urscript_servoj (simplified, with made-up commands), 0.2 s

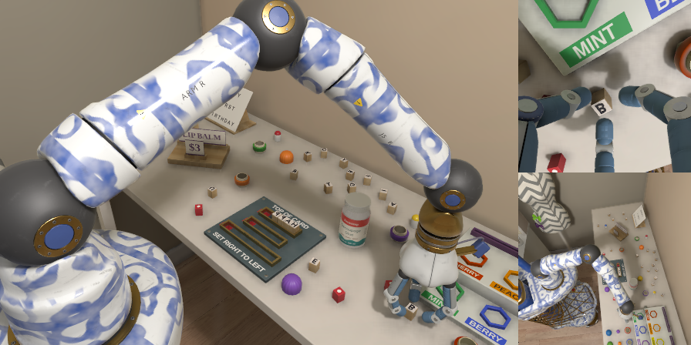R joints 23 62 -43 90 51 50 86, 380 -402 760, -1 0 -100, -99 -15 1, 31, tips 0 -23 146, 21 12 146, -20 12 146. Torso joints 507. Base. Camera -165 -361 1361, 75 34 -56, 42 -91 0
servoj([0.3936, 1.0809, -0.7579, 1.5710, 0.8946, 0.8767, 1.5000])
rq_move(200)
set_thumb([0.000, -0.023, 0.146])
set_index([0.021, 0.012, 0.146])
set_middle([-0.020, 0.012, 0.146])
set_torso([0.507])
set_base([0.000, 0.000, 0.0000])

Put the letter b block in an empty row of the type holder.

servoj([0.3977, 1.0900, -0.7508, 1.5688, 0.9012, 0.8668, 1.4965])
